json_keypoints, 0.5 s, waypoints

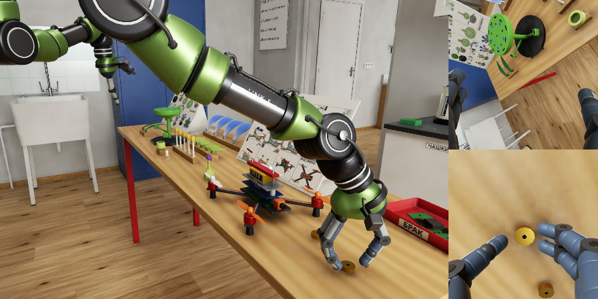R 520 -455 807, -1 1 -100, -78 63 2, 35, tips 0 -27 145, 12 25 147, -12 25 147. L 481 494 1065, 59 41 -70, -58 -39 -72, 126, tips 0 75 145, 12 -74 147, -12 -74 147. Base. Camera 52 -688 1148, 59 76 -27, 79 -62 -1
{"right": {"points": [521.8, -456.4, 927.2, 541.6, -472.2, 806.8, 499.2, -437.8, 807.7], "thumb": [0.0, -26.7, 145.4], "index": [11.5, 25.2, 146.8], "middle": [-11.5, 24.8, 146.8]}, "left": {"points": [410.6, 444.9, 1148.7, 439.3, 465.1, 1012.6, 523.5, 522.4, 1117.4], "thumb": [0.0, 75.2, 145.4], "index": [11.5, -74.1, 146.5], "middle": [-11.5, -74.1, 146.5]}, "base": [0.0, 0.0, 0.000]}

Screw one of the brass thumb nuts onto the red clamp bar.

{"right": {"points": [521.8, -455.9, 916.2, 542.4, -472.2, 795.8, 499.0, -436.8, 796.6], "thumb": [0.0, -27.5, 145.6], "index": [11.5, 26.0, 147.0], "middle": [-11.5, 25.7, 147.0]}, "left": {"points": [410.8, 444.8, 1148.7, 439.3, 465.1, 1012.7, 523.7, 522.4, 1117.3]}, "base": [0.1, 0.0, 0.000]}
